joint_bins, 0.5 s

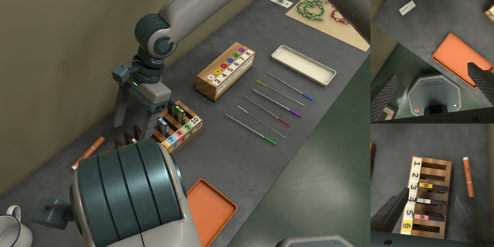R joints -52 127 34 95 120 -41 -19, 684 -392 139, 32 27 -91, 64 -77 0, 84. L joints 103 4 -80 75 -80 103 -106, 616 -69 282, 0 0 -100, 0 -100 0, 128. Torso joints 646. Camera 585 18 754, -5 -57 -82, -100 7 1

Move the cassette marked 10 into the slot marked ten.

112 129 128 127 124 142 126 168 128 128 128 128 128 128 128 255 128
